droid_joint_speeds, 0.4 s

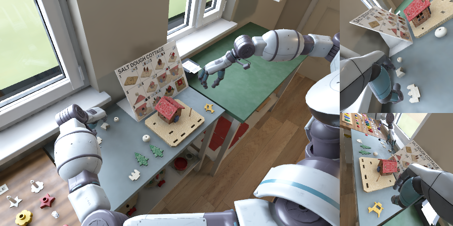R joints 126 74 -98 121 88 -48 1, 641 -267 174, 1 1 -100, 70 71 2, 21, tips 21 37 153, 30 78 155, 6 79 154. L joints 93 44 -61 72 94 -60 -58, 894 276 50, 19 3 -98, -33 94 -3, 38, tips 24 -27 133, 22 -116 156, 9 -54 93. Torso joints 393. Base. Camera 226 533 926, 42 -50 -75, -72 -69 6

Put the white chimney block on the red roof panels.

[0.00, 0.00, 0.00, 0.00, 0.00, 0.00, 0.01, 0.83, 0.000, 0.000, 0.000, 0.000, 0.000, 0.000, 0.000, 0.000, 0.000, 0.11, -0.33, -0.02, -0.49, 0.11, -0.32, 0.01, 0.72, 0.000, 0.000, 0.000, 0.000, 0.026, -0.006, 0.000, 0.000, 0.000, 0.000, 0.000, 0.000, 0.000]
